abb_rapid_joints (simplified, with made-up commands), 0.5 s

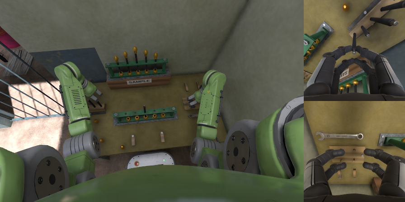R joints 20 -12 28 89 131 133 19, 407 -319 118, -1 0 -100, -3 100 0, 41, tips 19 -28 131, 18 29 131, -18 28 131, -18 -28 131. L joints 13 -12 54 63 144 124 -9, 505 266 170, 11 -10 -99, 69 72 0, 5, tips 18 9 146, 18 -12 147, -18 -5 145, -18 5 145. Torso joints 838. Base. Camera 94 -7 883, 43 -5 -90, -11 -99 0
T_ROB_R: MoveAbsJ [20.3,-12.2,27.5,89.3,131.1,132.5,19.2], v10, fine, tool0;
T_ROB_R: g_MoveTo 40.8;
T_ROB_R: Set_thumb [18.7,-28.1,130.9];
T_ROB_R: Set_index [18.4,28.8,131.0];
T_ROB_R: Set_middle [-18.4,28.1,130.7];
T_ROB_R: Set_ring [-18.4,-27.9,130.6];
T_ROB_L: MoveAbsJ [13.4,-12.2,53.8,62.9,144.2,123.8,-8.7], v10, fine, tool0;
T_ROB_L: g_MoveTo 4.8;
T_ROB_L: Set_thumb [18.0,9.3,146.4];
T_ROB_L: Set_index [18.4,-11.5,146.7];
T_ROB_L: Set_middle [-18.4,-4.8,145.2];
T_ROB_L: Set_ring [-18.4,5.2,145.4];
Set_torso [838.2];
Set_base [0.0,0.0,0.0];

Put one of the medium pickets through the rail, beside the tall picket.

T_ROB_R: g_MoveTo 40.7;
T_ROB_R: Set_thumb [18.7,-28.0,130.9];
T_ROB_R: Set_index [18.4,29.2,130.8];
T_ROB_R: Set_middle [-18.4,28.2,130.6];
T_ROB_R: Set_ring [-18.4,-27.5,130.7];
T_ROB_L: MoveAbsJ [13.2,-14.3,64.2,62.4,135.7,137.1,-16.1], v150, fine, tool0;
T_ROB_L: g_MoveTo 0.0;
T_ROB_L: Set_thumb [18.0,-0.2,142.0];
T_ROB_L: Set_index [18.4,4.9,139.7];
T_ROB_L: Set_middle [-18.4,5.7,139.7];
T_ROB_L: Set_ring [-18.4,-6.2,139.9];
